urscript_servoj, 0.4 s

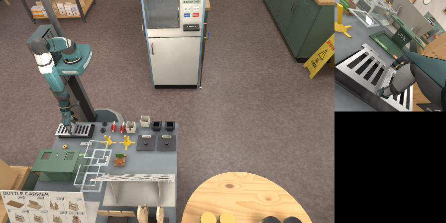R joints 86 50 128 -36 3, 108 -449 826, 4 -2 -100, 2 -100 2, 52, tips 15 1 125, 15 90 126, 6 45 63. Torso joints 714. Base. Camera 892 -1324 2067, -7 64 -76, 100 6 -5
servoj([1.5010, 0.8782, 2.2343, -0.6356, 0.0601])
rq_move(118)
set_thumb([0.015, 0.001, 0.125])
set_index([0.015, 0.090, 0.126])
set_middle([0.006, 0.045, 0.063])
set_torso([0.714])
set_base([0.000, 0.000, 0.0000])

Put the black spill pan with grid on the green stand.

servoj([1.5048, 0.9004, 2.2269, -0.6528, 0.0603])
rq_move(158)
set_thumb([0.015, 0.021, 0.125])
set_index([0.016, 0.071, 0.125])
set_middle([0.006, 0.046, 0.063])
set_base([0.000, 0.000, -0.0006])
